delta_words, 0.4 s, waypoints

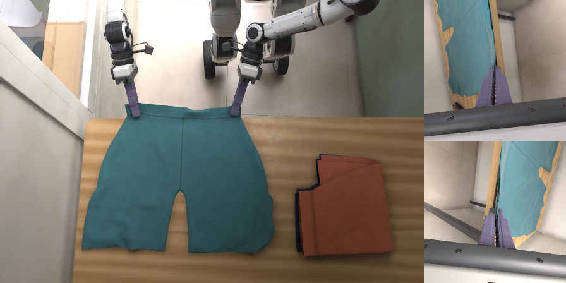R -250 1173 405, 14 63 -76, 0 -77 -64, 3. L 76 1171 410, -25 62 -74, -1 77 64, 3. Base. Camera 1193, 0 97 25, 100 0 0

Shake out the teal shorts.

R up 1 tipaway 0 close 3 L up 1 tipaway 0 close 1 B500500500
